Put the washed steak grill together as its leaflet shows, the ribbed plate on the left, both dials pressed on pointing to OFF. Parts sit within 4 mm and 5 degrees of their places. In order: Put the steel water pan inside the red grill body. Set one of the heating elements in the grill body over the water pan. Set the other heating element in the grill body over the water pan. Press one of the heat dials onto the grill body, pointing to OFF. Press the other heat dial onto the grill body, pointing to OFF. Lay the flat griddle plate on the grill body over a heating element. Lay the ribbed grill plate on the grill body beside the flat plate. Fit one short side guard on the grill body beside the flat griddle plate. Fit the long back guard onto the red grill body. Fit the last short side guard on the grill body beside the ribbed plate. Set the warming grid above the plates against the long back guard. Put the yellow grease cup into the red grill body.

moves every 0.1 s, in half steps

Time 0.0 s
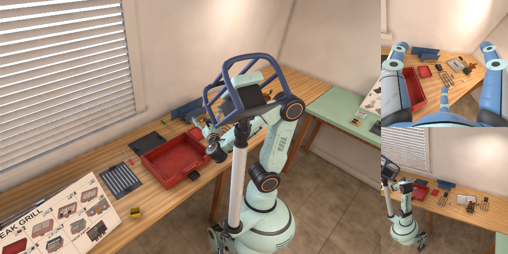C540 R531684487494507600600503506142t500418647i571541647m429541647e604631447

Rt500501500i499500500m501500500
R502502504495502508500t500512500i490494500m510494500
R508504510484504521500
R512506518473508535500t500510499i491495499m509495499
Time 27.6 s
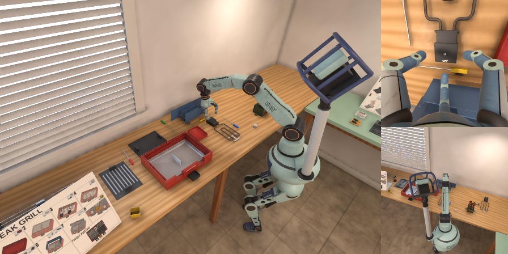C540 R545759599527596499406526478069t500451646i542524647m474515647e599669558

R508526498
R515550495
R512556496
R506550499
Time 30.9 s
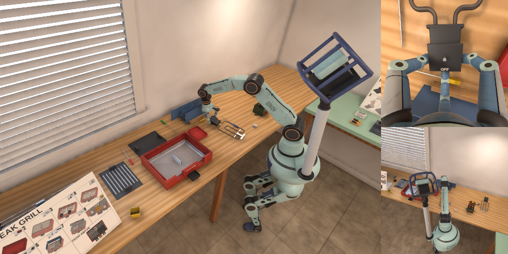C540 R547765594527596503411526463040t500463646i533522646m494505641e600666554

R494482446496452500500i467462475m512494493
R495482445497450498500
R495484442497450498500i467462474m511495494
R495484442497450498500
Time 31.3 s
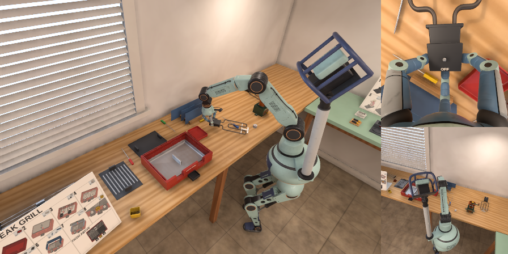C540 R546761582524597510430525433040t500463646i533521646m494505641e603659546

R494484439496450500500m510495495
R495484437497450501500
R496482433498450499500m509496495
R496480428497450498500
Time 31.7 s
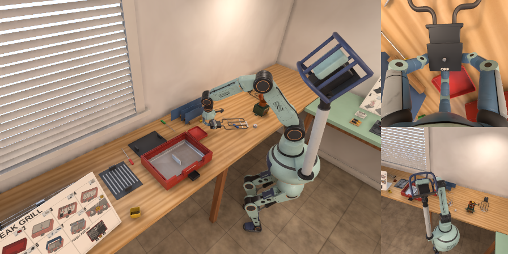C540 R544758567518597518466523409040t500463646i533521646m495505642e607653537

R495482426497450498500m508496496
R495480426498450499500
R497480424498450499500
R497480424498450496500i466463474m507496497
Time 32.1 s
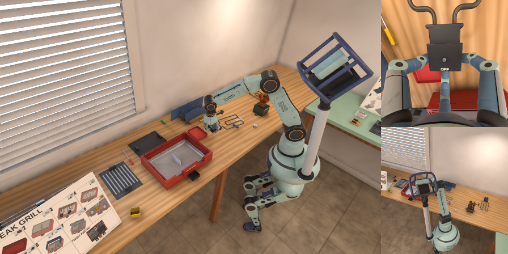C540 R543754551510597522503521402040t500463646i533521646m494505642e612648530

R498480425498450496500
R498480425498450499500t501534484m506496497
R501480429498450499500
R501480432499450497500
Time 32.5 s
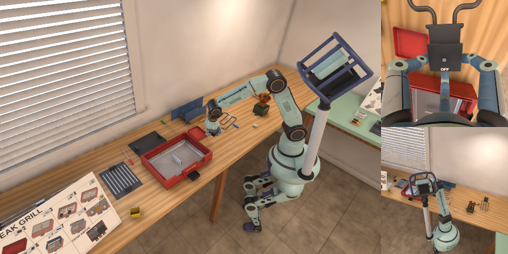C540 R543749534503597523540520411040t500463646i533521646m494505642e617645524

R500482433499450497500t501534484m505497498
R500482433499450497500
R500484433499450497500
R498486432499450497500
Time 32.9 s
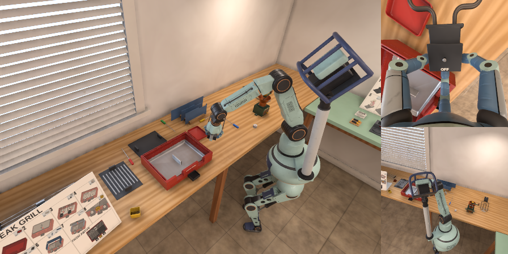C540 R543746519495597522572519433040t500463646i533521646m494505643e621642520

R496488433499450497500
R495490430499448497500
R493492426499450497500
R489496424499450497500
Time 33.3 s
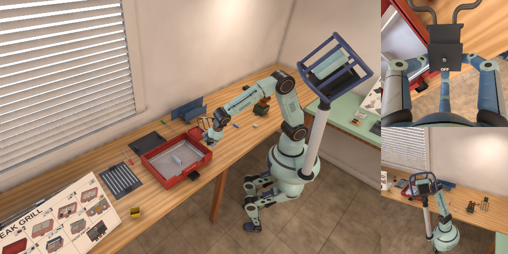C540 R541744504489598519592517465040t500463646i533521646m494505643e622642516

R486500422501450498500
R483502420501450498500
R481506419501450498500
R482512422501454498500
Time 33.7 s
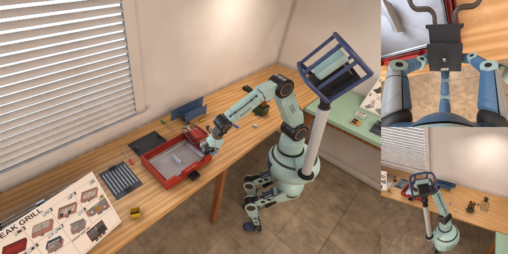C540 R538744486485598514599515503040t500463646i533521646m494505643e618645510

R483518434500462500500t501534484i466464474m506496497
R486524451500472500500
R491520473500486500500
R498508489
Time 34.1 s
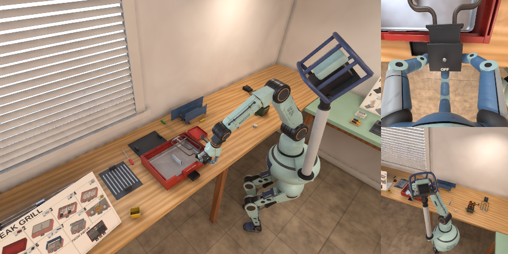C540 R535749474483598511596514524040t500463646i533521646m494505643e614648505

R501502498501498503500
hold
hold
R498516499503506502500
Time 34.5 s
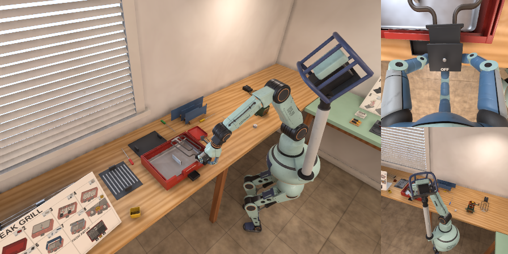C540 R535749474482598511596515525040t500463646i533521646m494505643e614648505

R498534499506512506500
R498542499
R500540500
R499534502502502501500
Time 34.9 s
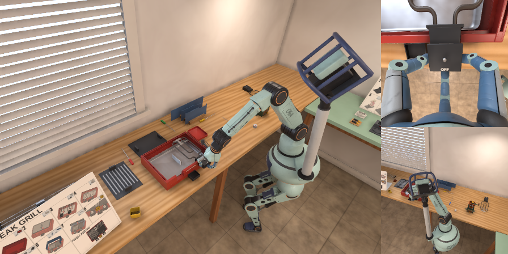C540 R534758474481597514596516521040t500463645i533521646m493505643e611651503

R499524502
R500520500
R500518500
R500510500
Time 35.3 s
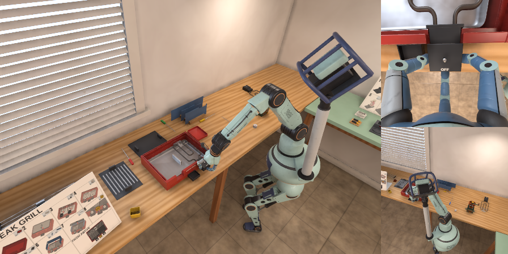C540 R534763474481597514597516520040t500463645i533522646m493505643e609653502

hold
hold
R499502502500500500500t501518494i479479490m503498498
Rt500501500i500500501m501500500
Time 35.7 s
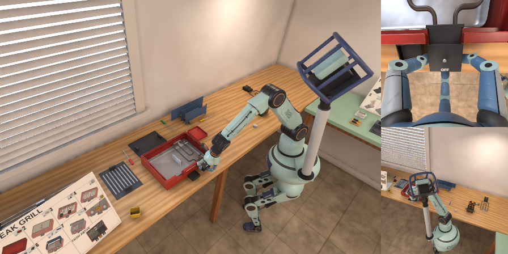C540 R534764474480597514597516520041t500463645i533522646m493506643e609653502

R500500500t500498500i502501500m498501500
R499500502500500500500t500496500i503501500m496502500
Rt500490500i509503500m484509501
Rt500484501i514505500m469517503
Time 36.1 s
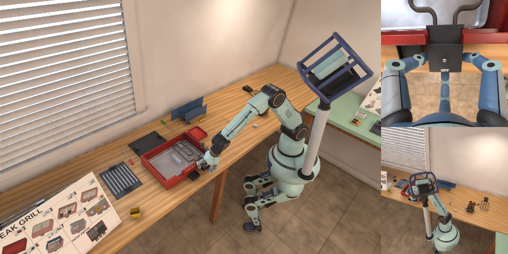C540 R534763474481597514597516520058t500455646i540525647m484511644e609653502

Rt500489501i510503500m472515503
Rt500499500i501500500m481510501
Rt500505500i496497500m491504500
hold
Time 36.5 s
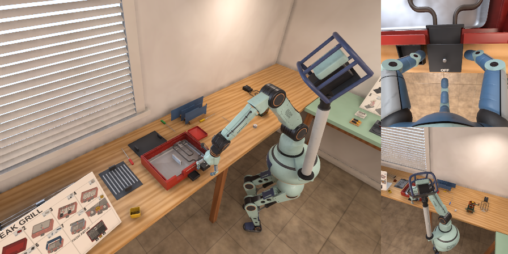C540 R534764474480597514597516520081t500451646i544526647m460524646e609653502

Ri497498500
hold
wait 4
R501490498
R504470498
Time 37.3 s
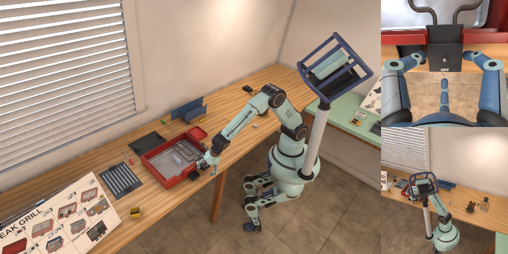C540 R534763474480597514597516520080t500452646i542524647m459524647e609653502

R505448503499506502500
R509432515495516504500
R509428537487532509500
R508436565481550514500
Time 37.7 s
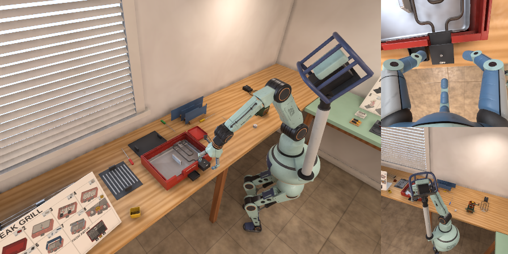C540 R536749478478597512598521507080t500452646i542524647m459524647e616646507

R506448583479562515500
R505458589476566515500
R502468589474568514500
R504476590475566513500
